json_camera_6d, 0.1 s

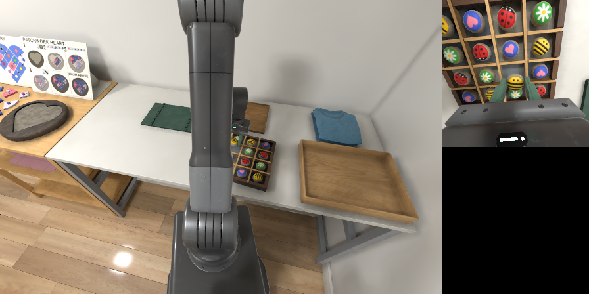R 58 -27 837, 0 63 77, -95 -25 21, 38. Base. Camera 1512, 0 -64 -77
{"arm": {"position": [0.058, -0.027, 0.837], "rotation": [-0.323, 0.732, -0.601, -0.947, -0.248, 0.206], "gripper": 0.038}, "base": [0.000, 0.000, 0.000]}

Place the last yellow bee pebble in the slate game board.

{"arm": {"position": [0.060, -0.015, 0.837], "rotation": [-0.323, 0.731, -0.601, -0.947, -0.248, 0.206], "gripper": 0.035}, "base": [0.000, 0.000, 0.000]}
